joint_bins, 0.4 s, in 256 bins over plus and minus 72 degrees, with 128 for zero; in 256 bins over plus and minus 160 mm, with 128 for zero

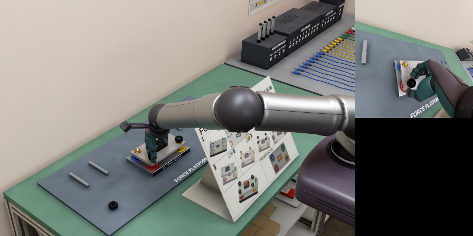R joints -57 76 -57 83 40 30 46, 631 139 71, -1 1 -100, 75 -66 -2, 36, tips 15 21 124, 24 72 126, 6 72 126, -10 40 66, -21 39 59. Torso joints 774. Base. Camera -166 1018 951, 53 -66 -53, -78 -63 1

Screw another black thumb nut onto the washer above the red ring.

128 128 128 128 129 127 127 95 128 128 128 128 128 128 128 128 128 128 128 128 128 128 128 128 128 128 128
